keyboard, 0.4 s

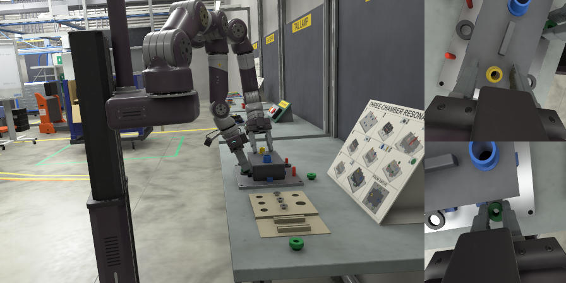R 95 349 1179, 35 94 -1, 0 -2 -100, 24. L 175 321 1298, 9 84 -53, -99 0 -17, 53. Base. Camera 410, -1 21 98, 100 7 0

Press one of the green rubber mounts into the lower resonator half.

R> f5 x8
